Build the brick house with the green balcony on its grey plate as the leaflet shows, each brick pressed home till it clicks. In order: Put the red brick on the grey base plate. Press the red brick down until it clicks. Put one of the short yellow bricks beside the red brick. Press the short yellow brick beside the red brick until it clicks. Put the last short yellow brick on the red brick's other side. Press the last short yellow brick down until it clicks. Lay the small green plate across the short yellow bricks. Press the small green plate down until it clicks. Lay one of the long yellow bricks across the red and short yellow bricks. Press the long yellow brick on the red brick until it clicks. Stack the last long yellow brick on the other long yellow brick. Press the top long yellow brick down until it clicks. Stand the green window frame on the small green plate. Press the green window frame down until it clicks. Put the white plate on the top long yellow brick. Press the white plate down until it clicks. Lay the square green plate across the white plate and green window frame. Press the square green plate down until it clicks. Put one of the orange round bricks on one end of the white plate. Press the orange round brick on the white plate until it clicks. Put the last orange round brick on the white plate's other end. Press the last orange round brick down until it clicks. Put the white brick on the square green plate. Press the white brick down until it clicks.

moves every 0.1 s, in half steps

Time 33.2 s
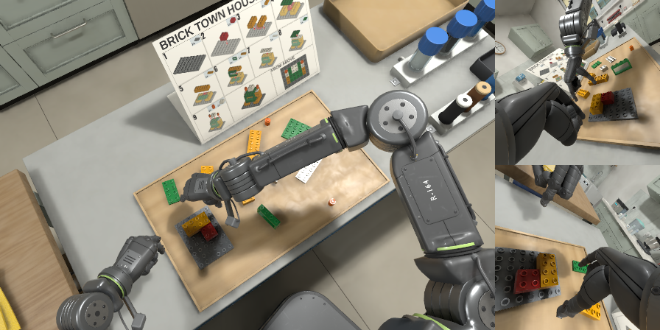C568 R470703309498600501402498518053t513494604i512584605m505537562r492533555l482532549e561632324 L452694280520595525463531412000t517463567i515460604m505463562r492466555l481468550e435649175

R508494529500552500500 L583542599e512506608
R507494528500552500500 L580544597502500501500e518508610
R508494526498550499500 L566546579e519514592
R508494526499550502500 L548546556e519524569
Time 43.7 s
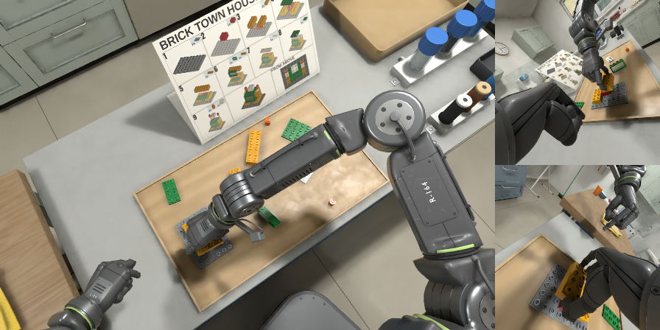C568 R475702285500600500414500449040t513504598i513575599m505538553r491535547l482535543e559630322 L440687265520595525463531412000t517463567i514460605m505463562r492466555l481468550e435648162

R503526492
R502518497500494500500t499510499i501488498r500501500
R503512500
R503506500
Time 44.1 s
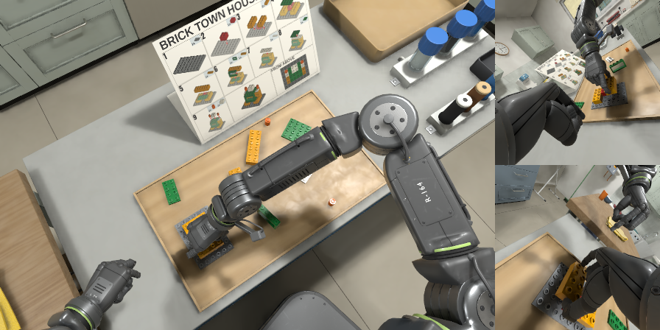C568 R475705284500600500416500445040t513504598i513575598m505538553r492536547l482535543e558634323 L441687265520595525463531412000t517463567i514460605m505463562r492466555l481468550e435648162

R503504500
hold
hold
hold
R504502498502500504500
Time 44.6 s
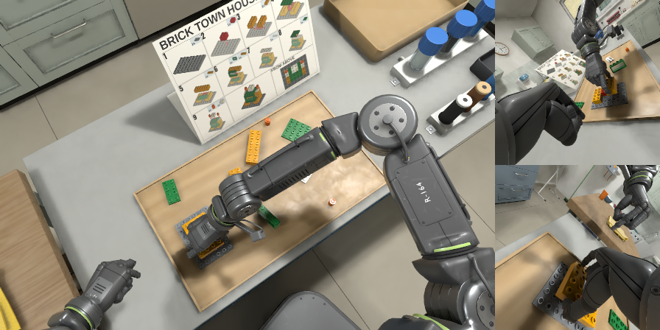C568 R475706284500600500416500445040t512504598i513575598m505538553r492536547l482535543e558634323 L440687265520595525463531412000t517463567i514460605m505463562r492466555l481468550e435648162

R507504498505502506500
R507512498e497492498
R504520498e494498498
R504524498e491508498
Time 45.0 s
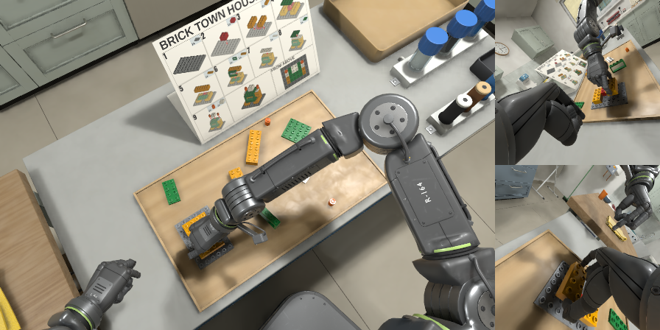C568 R476708284498600502416499446040t512504598i513575598m505538553r492536547l482535543e558633323 L441687265520595525463531412000t517463567i514460605m505463562r492466555l481468550e435648162

R501526498e493512500
R503520500t501511500
R502516501
R502510501
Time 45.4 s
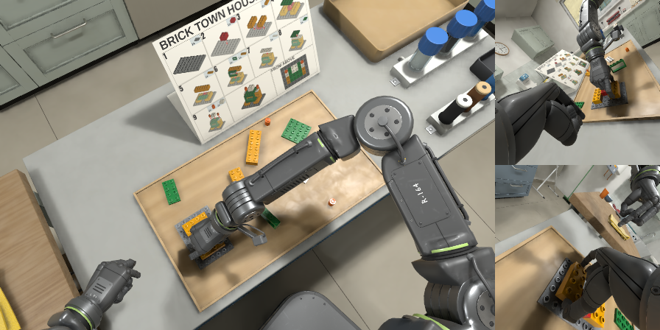C568 R476711284498600502416499446040t512504598i513575598m505538553r492536547l482535543e557635323 L440688265520595525463531412000t517463567i514460605m505463562r492466555l481468550e435648162

hold
R503504500
R503504500
hold
hold
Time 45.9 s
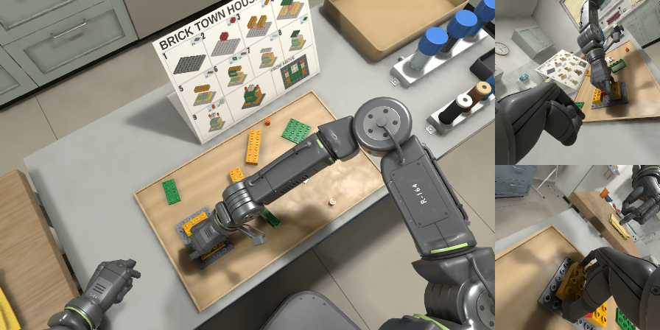C568 R476712284497600502416499446040t512504598i513575598m505538553r492536547l482535543e557635323 L441687265520595525463531412000t517463567i514460605m505463562r492466555l481468550e435648162

hold
Rt500506500i500494500
R503500500t500501500i500500501
Rt500499501i500501501
R501496498t500499502i500501502
R501494498t500498504i500501504
R500488500t500498505i500502505
R497474508t502497505i500503505
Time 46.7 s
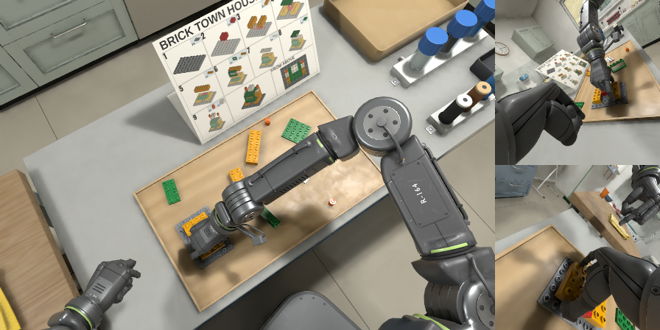C568 R475712284498600502416499446045t512501602i512578602m505538553r492536547l482535543e557635323 L440688265520595525463531412000t517463567i514460605m505463562r492466555l481468550e435648162

R488462519500502500500t500499503m500499502r500500501l500500501 L507500500
R469462545500508500500t500498501i500501501m500499505r500499504l501498502 L524508511
R449470569498512499500m500498506r500499503l500499504 L549518524
R433482590498514499500m500499506r500498505l500499503e473530492 L576528542e497498538
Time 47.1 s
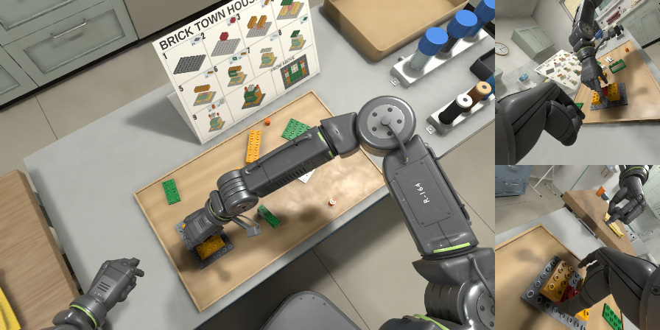C568 R471706290498600502414499448048t513498605i512580605m505537557r492535550l482533545e557635323 L443689266520595525463531412000t517463567i514460605m505463562r492466555l481468550e435648163

R426490599498516499500t500501498i500498497m500500505r500499505l500500505e461538489 L596534552
R424494605498516499500t500505494i500492490e453538483 L607538557
R424496605498516499500t500511487i500489487e441542476 L614540558
R425500604498516499500t500511487i501490489r500500501e432542467 L614542558
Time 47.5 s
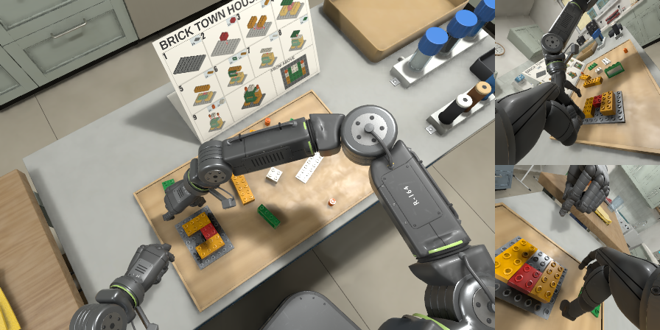C568 R459705306500600500410500456038t513504599i512572597m505536562r492534555l482533550e551641321 L458695275520595525463531412000t517463567i514460605m505463562r492466555l481468550e435647172

R427508598500516500500t500509491i500497494 L608546556
R445520574500514500500t500502497i501497499 L587546545
R465530547t500502499i500499500 L563546529
R484528521t500503500i500496500m500500499r500500499l500500499 L536536515
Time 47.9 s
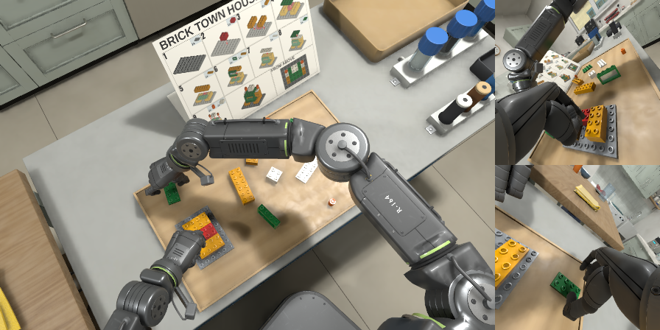C568 R449708319500600499407500462028t513511591i513567592m505537562r492534555l482533550e541648315 L473702283520595525463531412000t517463567i514460605m505463562r492466555l481468550e435645185

R495522506t500502500i500499500m500500501r500500501l501500500 L520526507
R500512500m500500501r500500501 L509514502
Rm500500501r500500501l500500501
hold
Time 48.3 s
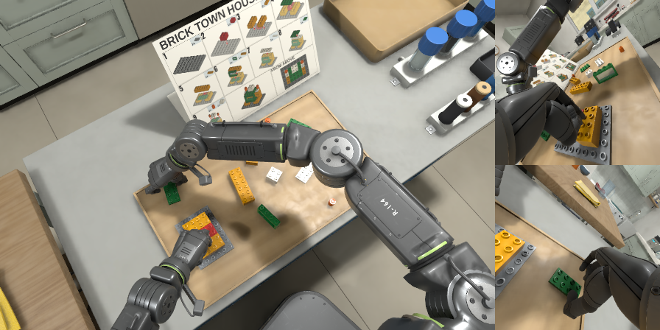C568 R448711320500600500407500463025t513513591i513565591m505537563r492534556l482533550e539650314 L475706284520595525463531412000t517463567i514460605m505463562r492466555l481468550e436645187

hold
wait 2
L501508498499500502500
L501518498
L502528497
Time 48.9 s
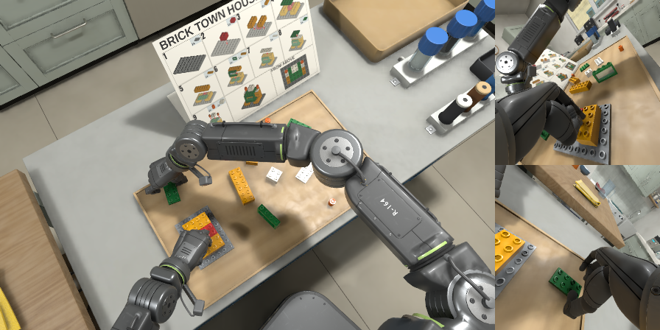C568 R448711320500600500407500463025t513513591i513566591m505537563r492534556l482533550e539650314 L475707284520595525463531412000t517463567i514460605m505463562r492466555l481468550e436646187

R503500500 L502532497
R503512500 L501532496
R501526498 L500538493
R500536500 L501538496
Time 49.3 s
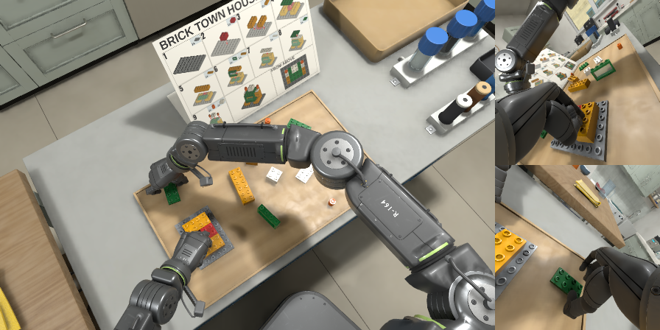C568 R449711320500600500407500463025t513513591i513566591m505537563r492534556l482533550e539651314 L475709284520595526463531413000t517463567i514459605m505463562r492466555l481468550e436648187

R499538502
R500532503 L503528500
R500522503t500502500i500497500 L503518502i501503499
R500512503t501504500i501495500 L503510502
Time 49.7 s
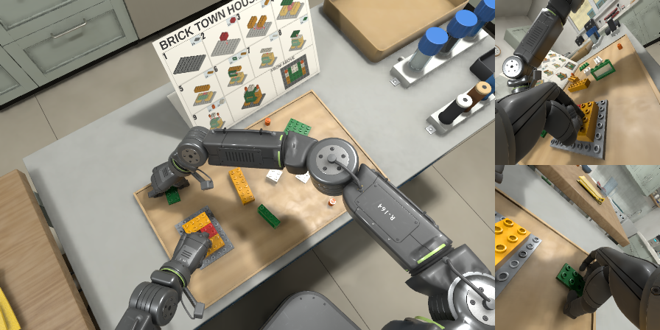C568 R448717320500600500407500463025t513514591i513565591m505537563r492534556l482533550e538655312 L474709283520594526463532413000t517463567i514458605m505463562r492466555l481468550e436649187

Rt501504500 L505502504i501504499e502484514
R500502500i501495500 L505490504e502482511
Rt500502500i500495500 L504482501i500503499
Ri500495500 L504480501
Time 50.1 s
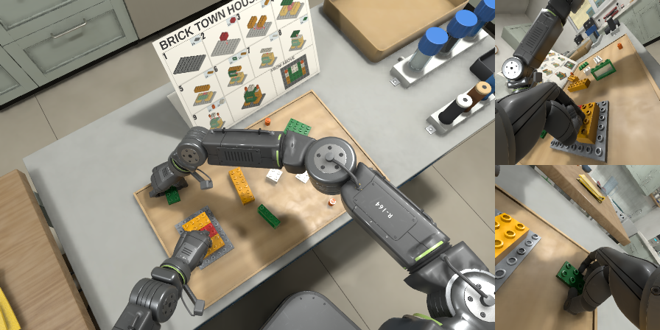C568 R448718320500600500407500463018t514517591i514560591m505537563r492534556l482533550e538655312 L475708284520595525463530412000t517463567i515461604m505463562r492466555l481468550e436647188

Rt500498500i500499500 L504482498i499500500
Rt500502499i500497499m500500498r500500498l501500499 Li500499500
R504500498t501506498i501495497m500500497l501500498 Li500498501
Rt500507498i501494497r500500497
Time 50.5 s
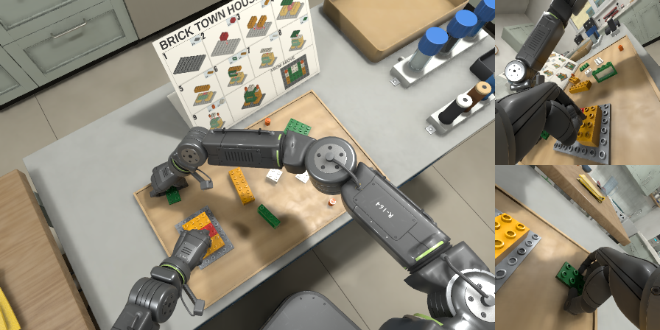C568 R448718320500600500407500463018t514517591i514558591m505537562r492534555l482533550e538655312 L475706284520595525463530412000t517463567i515462604m505463562r492466555l481468550e436645188

Rt500507498i501492497m500500497l500500498 Li500499500
Rt500508498m500500497r500500498l500500498 Li500499500
Rr500500498
Rt501507498m500500497r500500498l501500498 Li500499501
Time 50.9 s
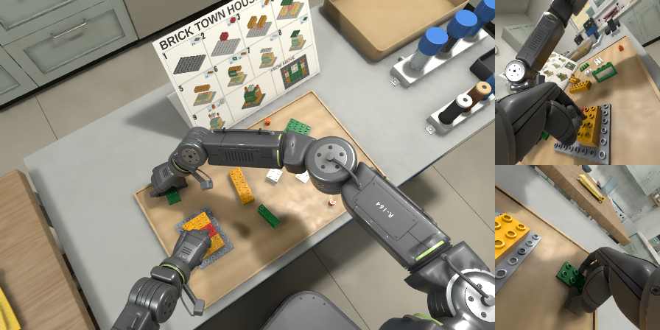C568 R448718320500600500407500463016t514519591i514558591m505537558r492534553l482533547e538655312 L475706284520595524463530412000t517463568i515462604m505463562r492466555l481468550e436645188

hold
Rm500500497r500500498l500500498
Li499498501
R502500497
Rm500501498r500501498l500501498
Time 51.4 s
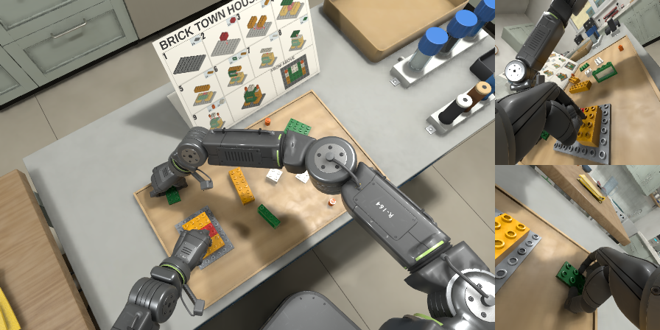C568 R448718320500600500407500463016t514519591i514558591m505537554r492534550l482533545e538655312 L475706284520595524463530412000t517463567i514460605m505463562r492466555l481468550e436645188

hold
hold
R502488497 L489478492
R505476494r499501499l500501499 L473456482
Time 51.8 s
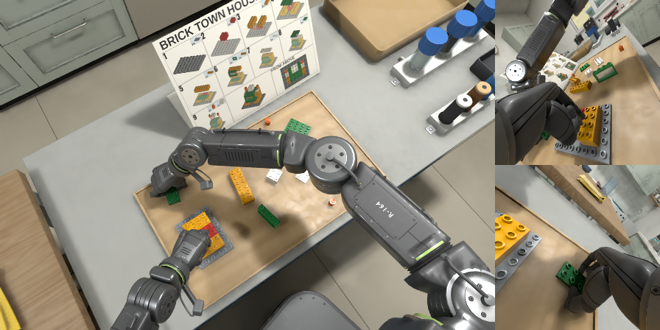C568 R448718320500600500407500463017t514519591i514558591m505538553r492534548l482534543e538654312 L474705284520595524463530412000t517463567i515460604m505463562r492466555l481468550e436645187

R513458482500496500500 L445442467
R525448464500492500500 L421440451
R540444440500488500500e543452532 L403446443
R551446418500484500500e549446531 L394450438e499512422
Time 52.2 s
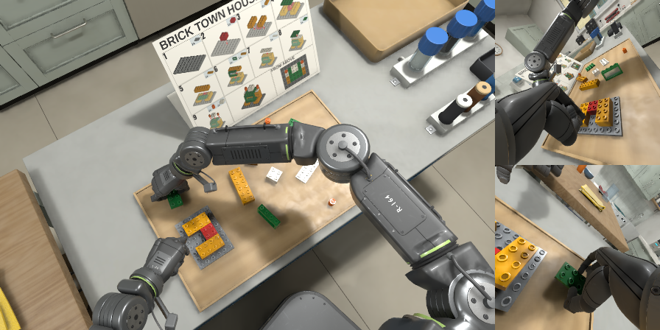C568 R452710314500600500409500459017t514518591i514558591m505538553r491535547l482535543e542649316 L461696277519595525463530412000t517463567i515460604m505463562r492466555l481468550e435646176

R559450404500482500500e551440528 L392452437
R565456396500482500500e548442523 L394452438
R567462393497482500500e540448517 L408460446
R568472396497482500500 L426468455
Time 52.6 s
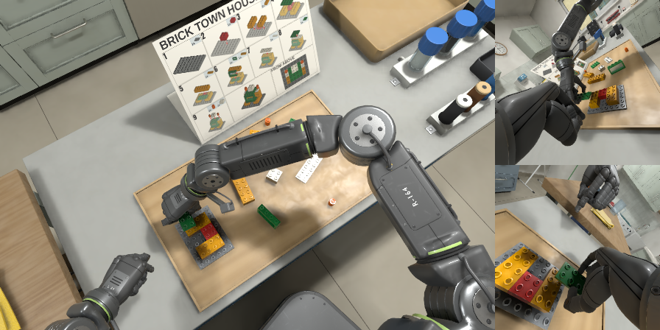C568 R460704300499600501412500452017t514518591i514558591m505538553r491535547l482535543e550639320 L447690269520595525463531412000t517463567i515460604m505463562r492466555l481468550e435647165

R556494415498484499500 L453480473
R540516440498488499500
R522526467498492499500
R512526484
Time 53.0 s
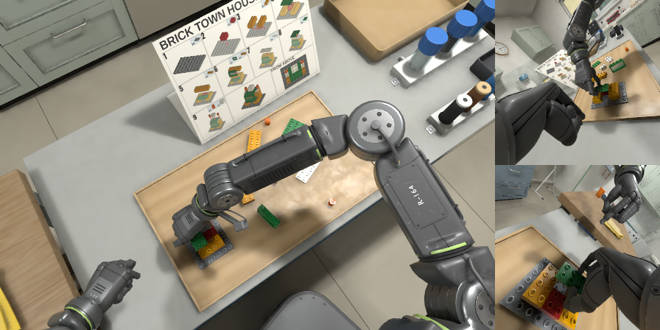C568 R467705289500600500416500445017t514518591i514558591m505538553r491535547l482535543e553636321 L440688265520595525463530412000t517463567i515460604m505463562r492466555l481468550e435647163

R506518495
R504510498
R503506500 L504498498
hold
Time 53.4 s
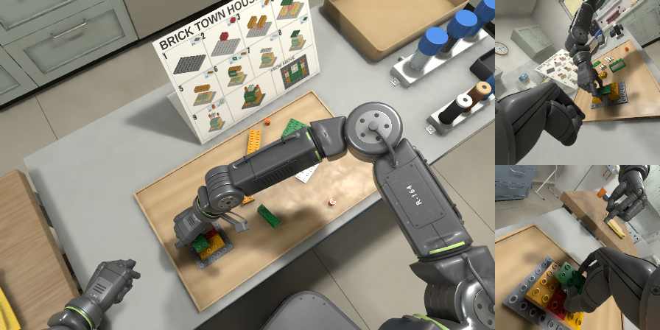C568 R467707289500600500417500445017t514518591i514558591m505538553r491535547l482535543e553638322 L440688265520595524463530412000t517463567i515460604m505463562r492466555l481468550e435647163

hold
Rt499507497r500501499
hold
hold
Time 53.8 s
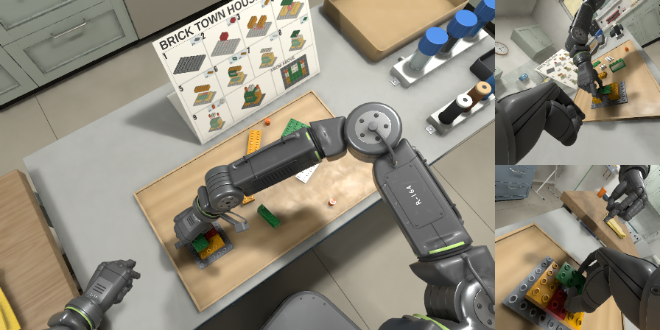C568 R467707289500600500417500445017t514519591i514558591m505538553r491536547l482535542e553638321 L440688265520595524463530412000t517463567i515460604m505463562r492466555l481468550e435647162

hold
hold
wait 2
R503500500501502488500
R500504500502504477500
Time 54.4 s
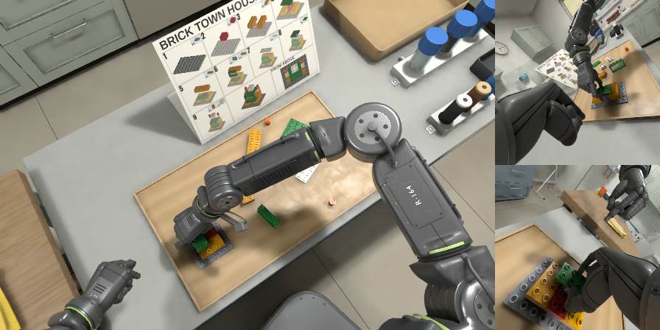C568 R467708289502600500416502445017t514519591i514558591m505538553r491536547l482535542e553638321 L441687265520595524463530412000t517463567i515460604m505463562r492466555l481468550e435647162

R500508500502504477500
R501510498
R501510498500500493500
R503508500
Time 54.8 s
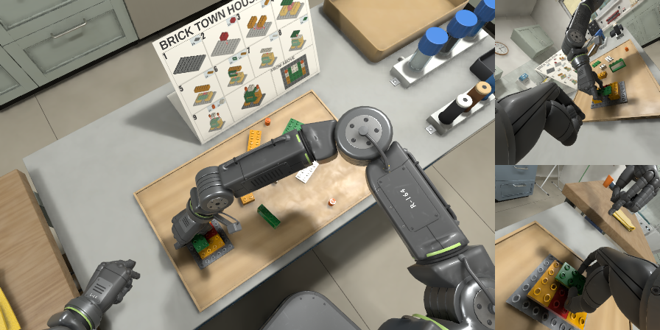C568 R467709289511599501416510446017t514519591i514558591m505538553r491536547l482535542e549638320 L440688265520595524463530412000t517463567i515460604m505463562r492466555l481468550e435647162

R503506500
hold
R503504500
hold
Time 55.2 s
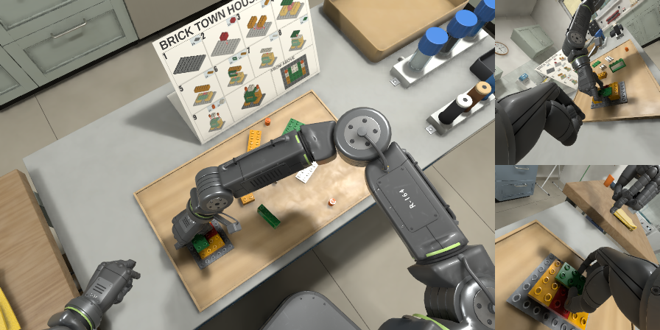C568 R467710289512599501416510446017t514519591i514558591m505538553r491536547l482535542e548639319 L440688265520595524463530412000t517463567i515460604m505463562r492466555l481468550e435647162

R503504500
hold
R503502500
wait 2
Rt500504498i501496499
R503500500t500500501i500499500
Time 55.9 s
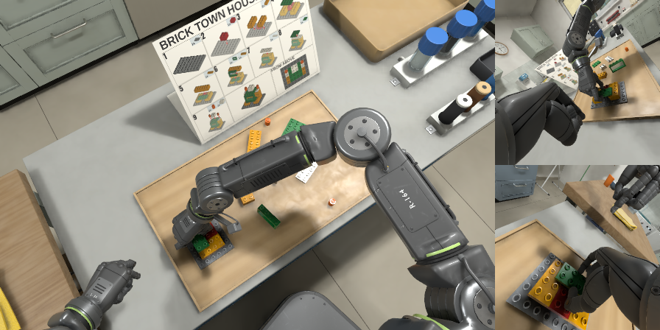C568 R467711289512599501416510446017t514519591i514558591m505538553r491536547l482535542e548639319 L440688265520595525463530412000t517463567i515460604m505463562r492466555l481468550e435647162

R503498500t500499500i500501500
R501496498t500498500i500502500
R501492498t500497500i500503500
R503486500t499496500i499503500 L508500503
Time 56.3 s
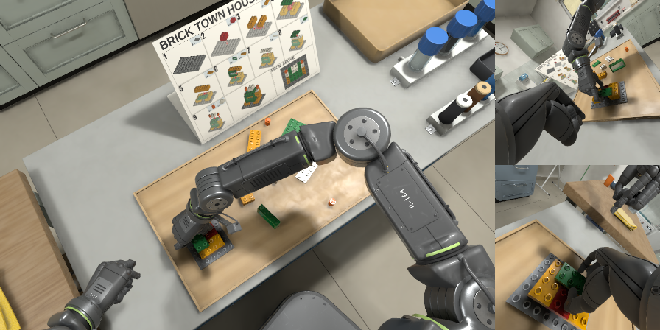C568 R467710289512599501416510446020t513517591i514560591m505538553r491536547l482535542e548639319 L440688265520595524463530412000t517463567i515460604m505463562r492466555l481468550e435647162

R510474507i499504500m500499504r500500501l500499501 L526508519
R517464518500502503500t500499500m500500505r500498505l500498504e521480508 L551518543
R538464543501506506500t499496500i500505500m500500506r500499504l500499503e550478520 L577530565
R556470569500508507500t499497500m500500505r500499506l501499505e574484528 L595538583
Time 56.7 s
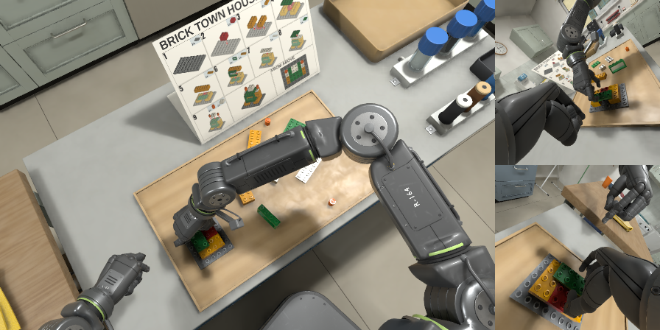C568 R469706291511599501416509447025t513514591i513564591m505537557r491535550l481534545e552636321 L446690270520595524463530412000t517463567i515460604m505463562r492466555l481468550e435647167

R573480589501510508500m500499504r500499504 L606544589
R579486599500512510500t500499500i499502500m500499503r500499504l500500503 L608548590e504500605
R582490601500512510500m500500502r500500502 L593550576
R582494601500512510500l500500501e604520520 L571550558
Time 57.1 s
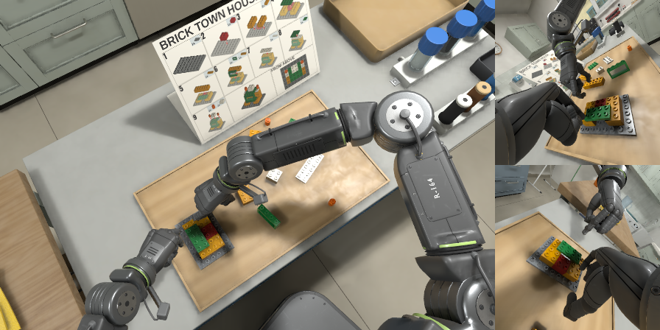C568 R480703306505600500412505452029t512511591i513568591m505536562r491534555l482533549e568636326 L462698284520595524463530412000t517463567i515460604m505463562r492466555l481468550e435647182

R580500600500512507500t501500499r500500501e595518513 L544542535503498500500
R575508593500510507500e584518508 L524532515
R556520569501508506500l501500501e559524504 L509520504
R536528542e532520501
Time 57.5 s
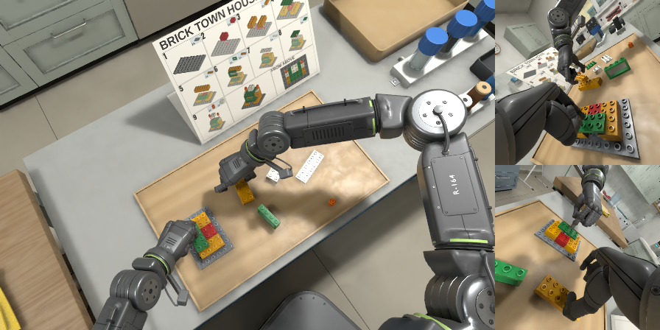C568 R492704321501600500410500457029t513511590i513568591m505537562r491534556l482533549e582639328 L467704289520595525463531412000t517463567i515460604m505463562r492466555l481468550e436649188

R517528518e512520501
R507522508500502500500e500510500
R502512501e497506500
hold
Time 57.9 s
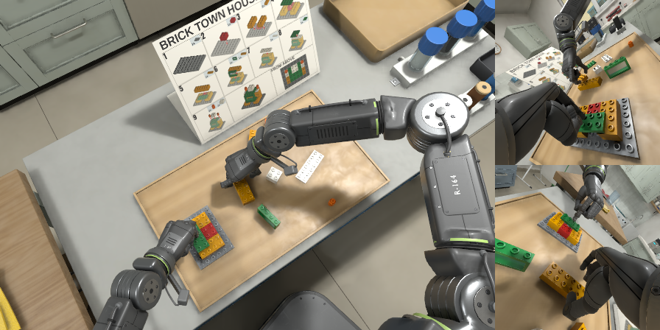C568 R494708324500600500409500458029t513511590i513568591m505537562r491534556l482533550e584641328 L467704289520595525463531412000t517463567i515460604m505463562r492466555l481468550e436649188

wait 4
R500498497
L501498496
hold
R500498497
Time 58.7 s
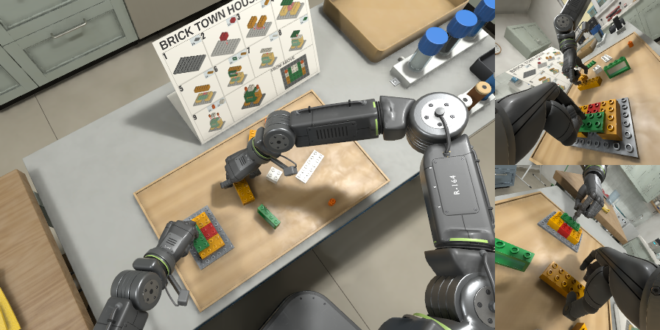C568 R494709324500600500409500459029t513511590i513568591m505537562r491534556l482533550e584641328 L467704289520595525463531412000t517463567i515460604m505463562r492466555l481468550e436649188

hold
hold
L501508498
L500518497500502500500
L500528497
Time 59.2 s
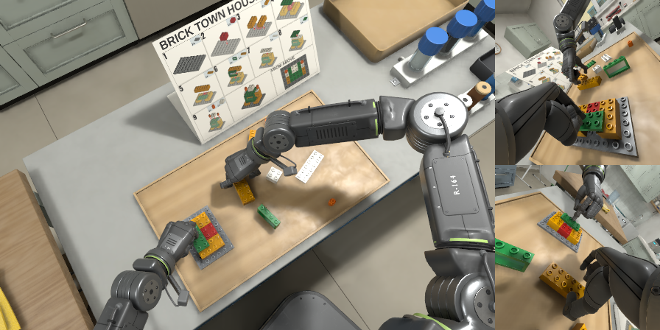C568 R494708324500600500409500459029t513511590i513568591m505537562r491534556l482533550e584641328 L467705289520595525463531412000t517463567i515460604m505463562r492466555l481468550e436650188

R501500496 L499532494
R501512496 L499530494
R500524497 L500532493
R498534499 L499532494
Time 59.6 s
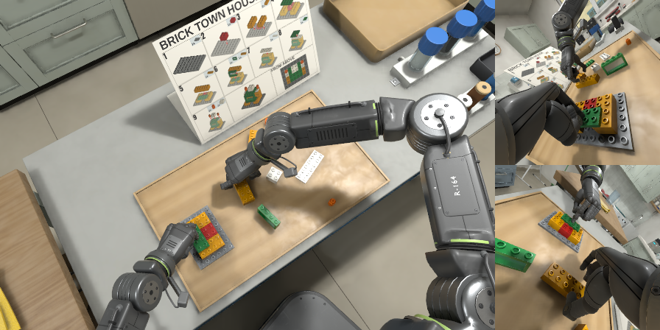C568 R494710323500600500409500459029t513511590i513568591m505537562r491534556l482533550e583642328 L467707288520594526463532413000t517463567i514459605m505463562r492466555l481468550e436653187

R497538500t500502500i500497500 L501532496497500500500i500499500
R499532502t500505500i500495500 L501524498
R499524502 L502516501
Ri501495500 L503508502
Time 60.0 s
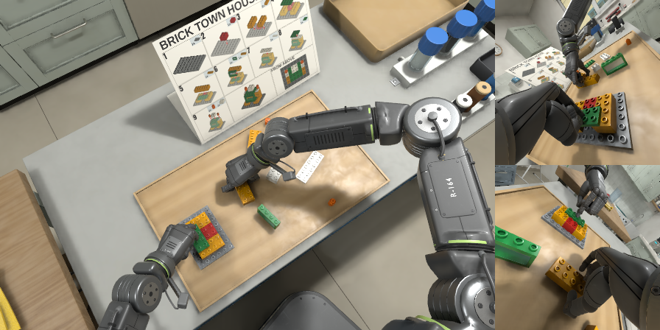C568 R494715323500600500409500459023t513515590i513564592m505537562r491534556l482533550e582645328 L467708288520594526463532413000t517463567i514459605m505463562r492466555l481468550e436654187

Rt501502500i501495500 L503500502
Ri501495500 L503490500
Rt500501500i500495500 L503480500i500499500
Rt500502500i500495500 L502478497
